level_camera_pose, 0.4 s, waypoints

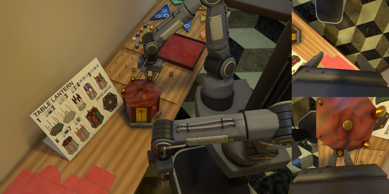R 20 981 883, 0 100 0, -96 0 26, 23. L 50 864 368, 0 100 0, 20 0 -98, 110. Base. Camera 1987, 0 79 61, 100 0 0
R505745471500600500404500526023 L512716342500600500520500402110 B500500500

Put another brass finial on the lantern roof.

R505746471500600500417501556000
